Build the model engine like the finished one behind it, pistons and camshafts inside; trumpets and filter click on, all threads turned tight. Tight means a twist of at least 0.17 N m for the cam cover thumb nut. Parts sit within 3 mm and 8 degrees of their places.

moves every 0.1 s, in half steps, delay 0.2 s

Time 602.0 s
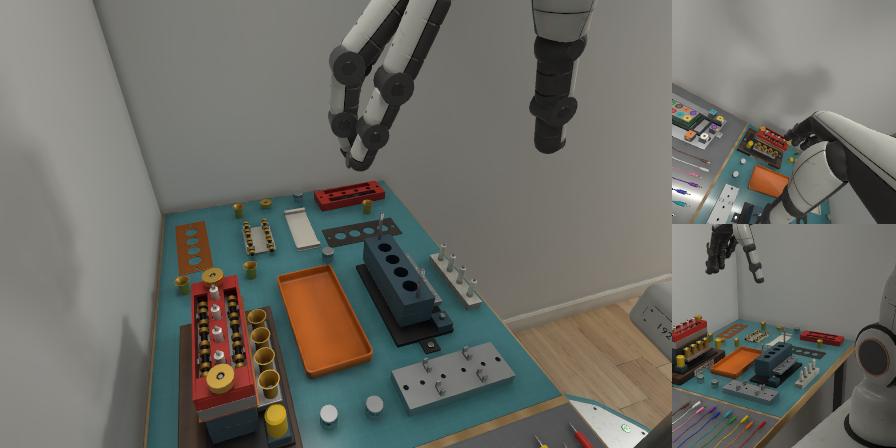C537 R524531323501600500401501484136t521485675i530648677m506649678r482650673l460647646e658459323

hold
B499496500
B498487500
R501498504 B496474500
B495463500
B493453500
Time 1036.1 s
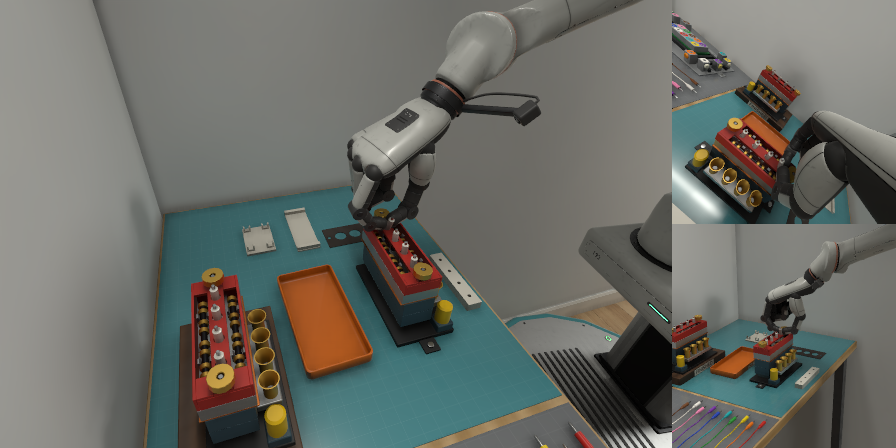C537 R519589370494600496411493456000t525553654i527575656m509564589r486561580l468559572e647492397

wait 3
R499504498
R499500498
R499496498
R499494498
hold
hold
R501498502
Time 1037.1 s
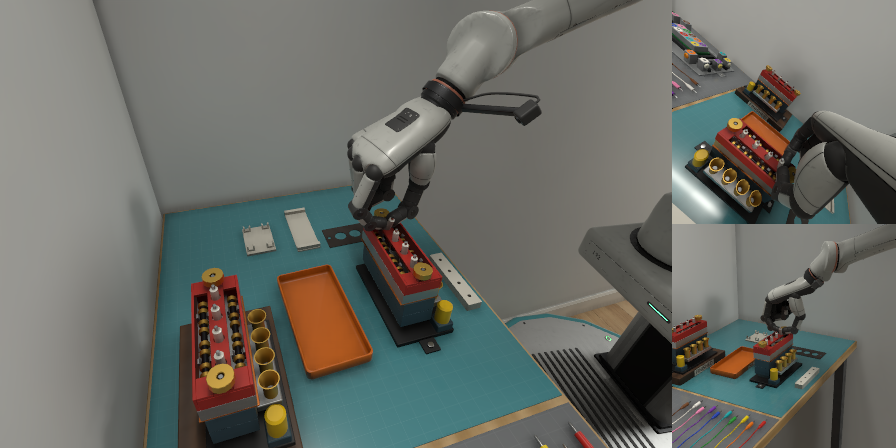C537 R519588370494600496411493456000t525553654i526575656m509564589r486561580l468559572e647492397

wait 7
Rt502520489i504482488
R500496500t500506497i501494497
R497496500t500499500i500501500
Rt500498500i500502500
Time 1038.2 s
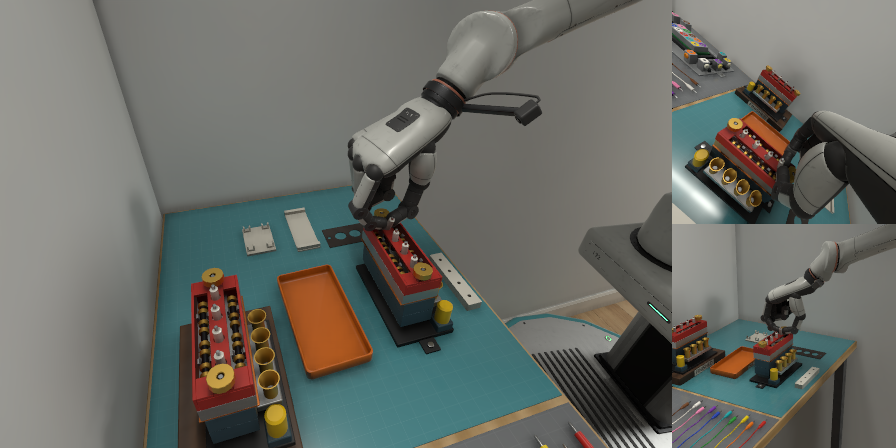C537 R519588370494600496411493456000t525553654i526575656m509564589r486561580l468559572e648492397

Rt500498500i500503500
R501498502t499498499i499503500
Rt499495499i499508500m500500503r500499502l500499502
Rt499492500i499509500m500497506r500499505l501498505
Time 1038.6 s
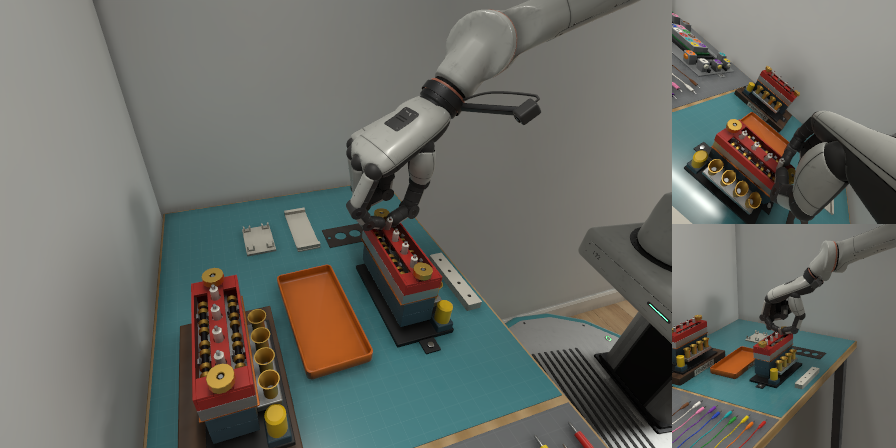C537 R518588370494600496411493456000t526550655i526578656m509564589r486561580l468559572e647492397

Rt499492500i499507500m500498511r500498505
Rt499497500m500500509r500498509l501498507
Rt500502500m500500508l501500505
Rt500504500r500499507l500500504
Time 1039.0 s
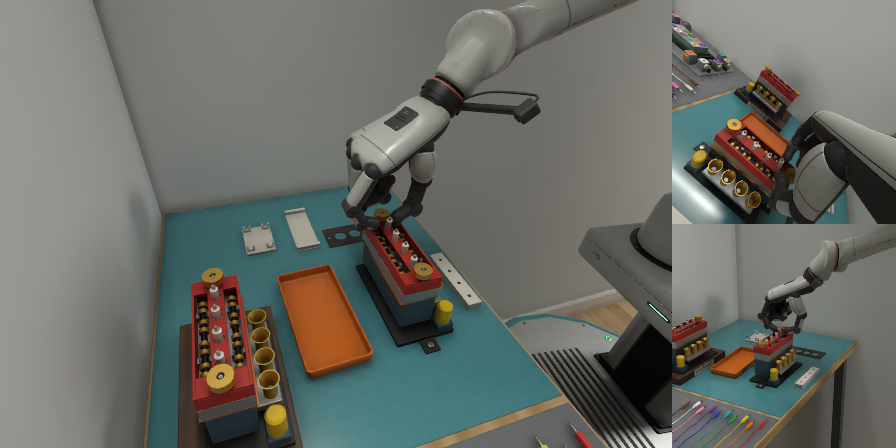C537 R518588370494600496411493456012t524542654i525587656m509562600r486558587l469556578e647492397

Rm500500503r500500503l501500502
Rm500500502r500500502l500500502
R503498500501500502500l501500502
R505494496509500505500l500499502
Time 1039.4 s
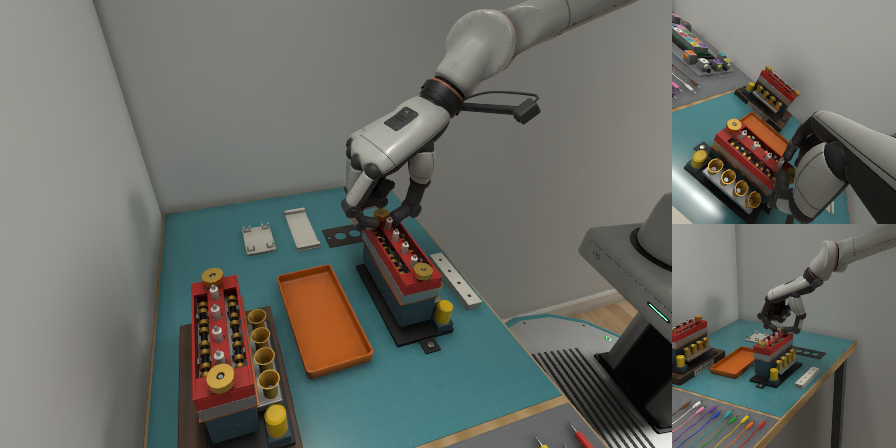C537 R518588370494600496411493456008t525545654i525588656m509562604r486557593l470556583e647492397

R506492495515500509500
R508490494517500512500
R506492495519500513500l501500500
R508494494520500512500
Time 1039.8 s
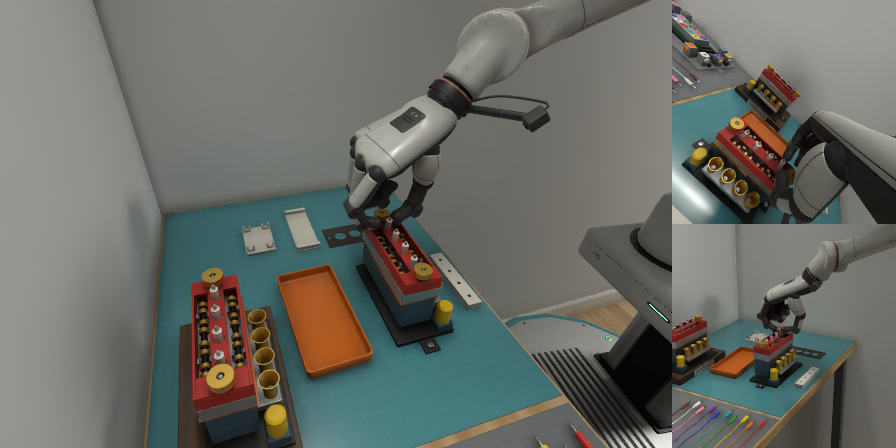C537 R519587370488599505411492455008t525546654i525588656m509561605r486557593l469555585e651491396

R506492495519500510500
R506492492517500512500
R505492493516500510500
R505496496509500505500
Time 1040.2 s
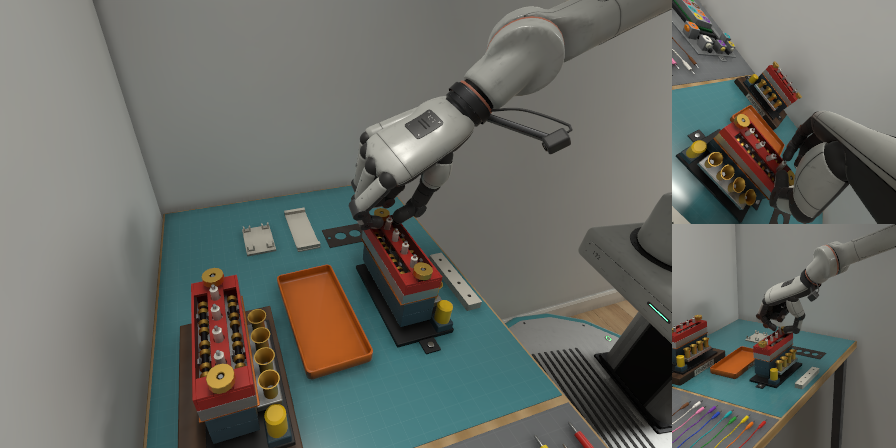C537 R519586369480596519412491454008t524546654i525588656m509561605r486557593l470555584e655490395

hold
hold
R501498502503500495500
R498500501504500489500
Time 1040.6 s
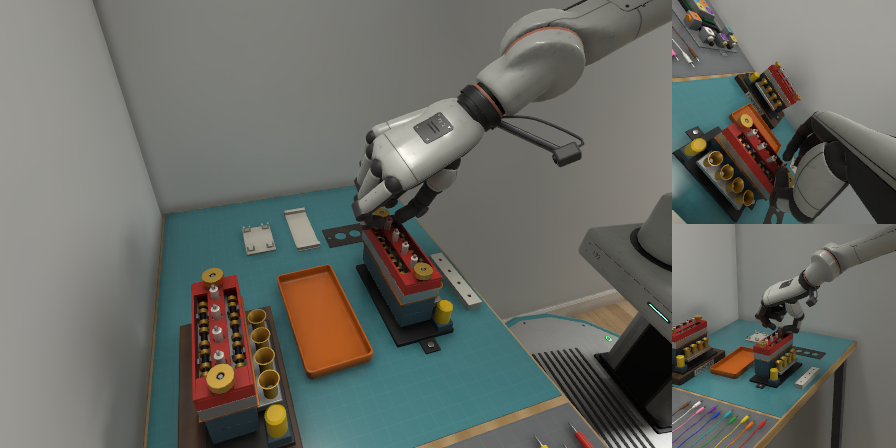C537 R519585369477595523412491453008t524546654i525588656m509561605r486557593l470555584e656490394

R498500501504502486500
R498500501505502488500
hold
R503498500500500497500
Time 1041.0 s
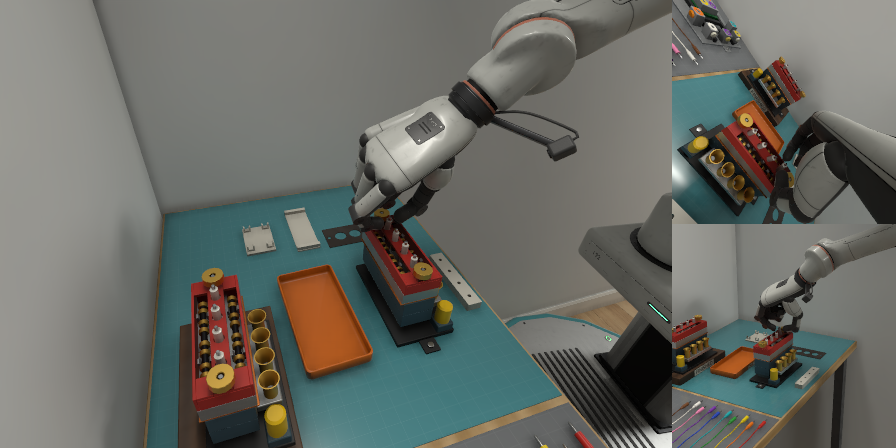C537 R519585369486595527411500454008t524546654i525588656m509561605r486557593l470555584e652491393

hold
R501498502
Rt500502500i500497500
Rt500504500i501495500
Rt500504500
